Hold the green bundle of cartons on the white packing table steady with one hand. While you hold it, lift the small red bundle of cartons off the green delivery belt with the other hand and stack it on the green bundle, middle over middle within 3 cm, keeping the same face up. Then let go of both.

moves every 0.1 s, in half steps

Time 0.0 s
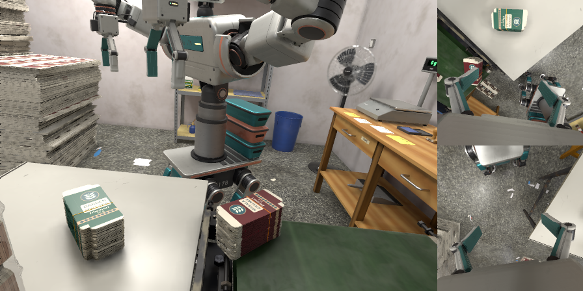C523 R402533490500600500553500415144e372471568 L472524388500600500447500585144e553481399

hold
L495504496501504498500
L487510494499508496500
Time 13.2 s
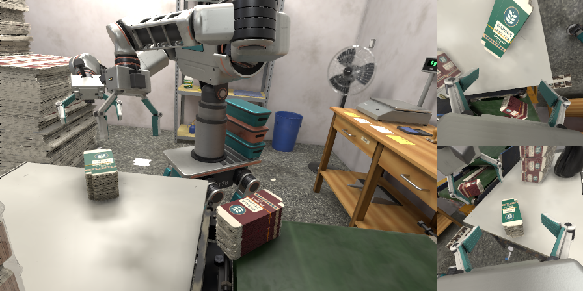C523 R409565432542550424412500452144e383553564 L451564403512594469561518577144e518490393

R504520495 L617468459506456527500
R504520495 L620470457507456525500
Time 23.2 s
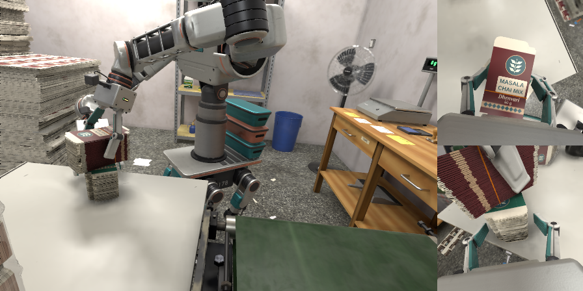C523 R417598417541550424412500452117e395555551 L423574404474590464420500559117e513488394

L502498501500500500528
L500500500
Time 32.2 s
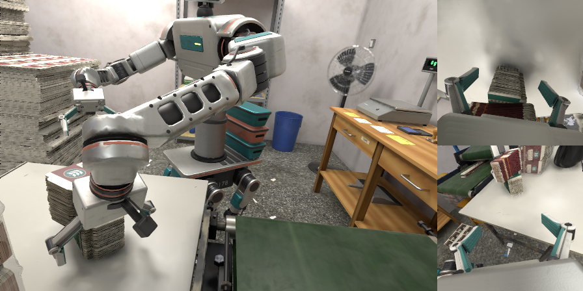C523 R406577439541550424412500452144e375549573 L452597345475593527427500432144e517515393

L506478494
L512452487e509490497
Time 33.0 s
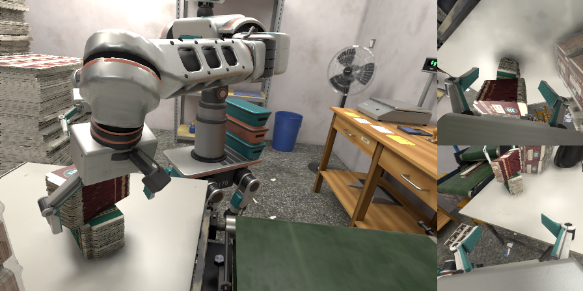C523 R406577439541550424412500452144e375549573 L458571338474593527427499432144e520507392

L512428487
L509454492e489490501
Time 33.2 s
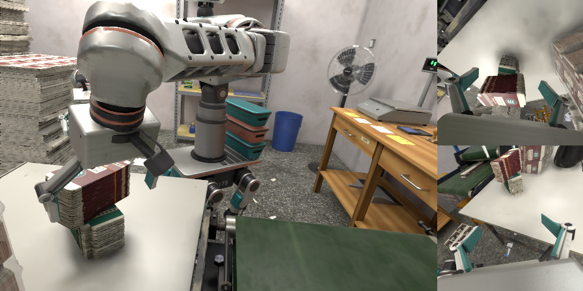C523 R406577439542550424412500452144e375549573 L459565337474593527427499432144e519504392

Le494500500
hold
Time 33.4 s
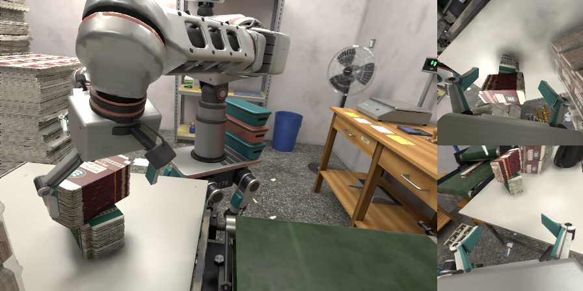C523 R406577439541550424412500452144e375549573 L460563336474593527427499432144e519504392

hold
hold
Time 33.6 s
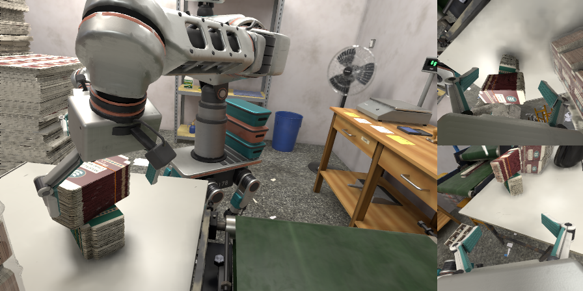C523 R406577439542550424412500452144e375549573 L460563336474593527427500432144e518504392

hold
hold
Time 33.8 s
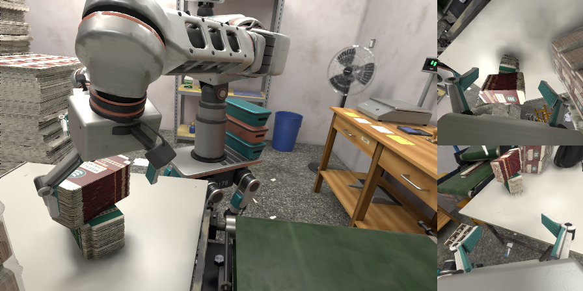C523 R406577439541550424412500452144e375549573 L460563336475593527427500432144e518504392

hold
hold
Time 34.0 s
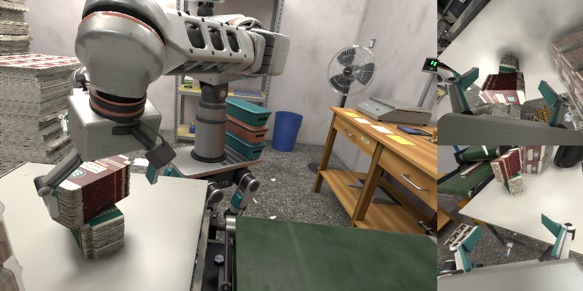C523 R406577439541550424412500452144e375549573 L460563336475593527427500432144e518504392

hold
hold
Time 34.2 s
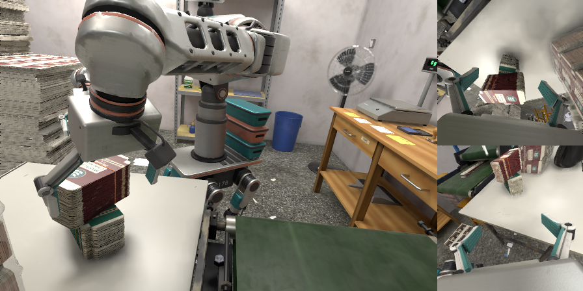C523 R406577439541550424412500452144e375549573 L460563336475593527427500432144e518504392

done
